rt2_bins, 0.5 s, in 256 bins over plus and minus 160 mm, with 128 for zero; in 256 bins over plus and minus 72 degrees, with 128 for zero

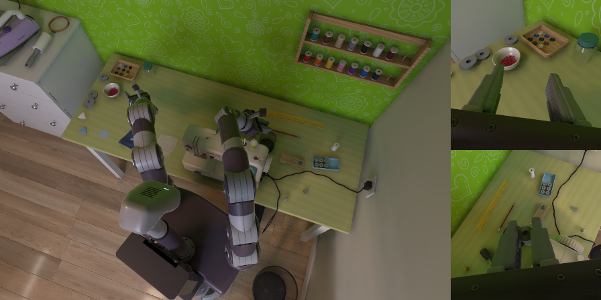R 487 -11 401, 56 -45 -69, -62 -79 1, 18. L 391 681 175, 29 86 -41, 87 -42 -27, 56. Base. Camera -65 -207 1464, 33 23 -92, 57 -82 -1

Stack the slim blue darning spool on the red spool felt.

0 71 185 124 130 128 95 215 128 128 128 128 128 128 102 128 128 128
